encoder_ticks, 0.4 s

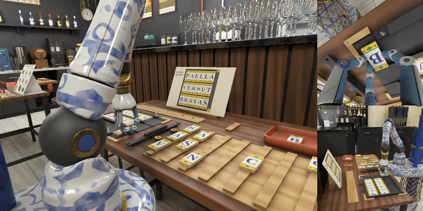R joints 3 27 54 118 -29 50 38, 349 260 11, 0 -1 -100, 86 51 0, 32, tips 0 -16 147, 35 19 147, -14 7 147. Torso joints 389. Base. Camera -63 -344 291, 68 69 -25, 70 -71 -4
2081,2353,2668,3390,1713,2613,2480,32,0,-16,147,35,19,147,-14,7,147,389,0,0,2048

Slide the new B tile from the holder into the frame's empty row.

2079,2356,2664,3392,1709,2608,2483,32,0,-15,147,45,25,147,-13,8,146,389,0,0,2048
